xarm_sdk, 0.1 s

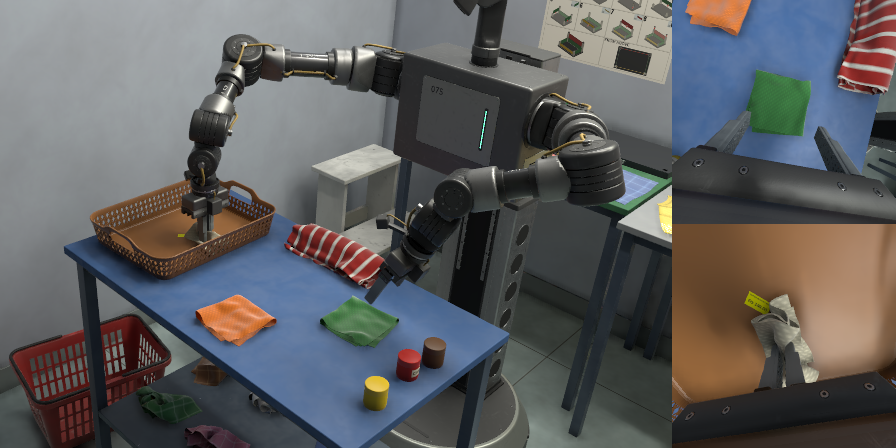R 560 -402 22, 1 1 -100, -100 -3 -1, 6. L 514 130 107, 8 -44 -90, -100 -9 -4, 89. Base. Camera 1591 918 947, -67 -58 -47, -68 73 7
right.set_servo_cartesian([560.4, -401.6, 22.1, -179.7, 0.3, -88.2])
right.set_gripper_position(47)
left.set_servo_cartesian([513.8, 130.3, 107.4, -177.4, -26.1, -85.9])
left.set_gripper_position(692)
base.move(0.0, 0.0, 0.0)

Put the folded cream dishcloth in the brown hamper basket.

right.set_servo_cartesian([560.9, -402.6, 19.8, -179.8, 0.3, -88.2])
right.set_gripper_position(163)
left.set_servo_cartesian([514.1, 129.8, 107.3, -177.5, -26.1, -85.9])
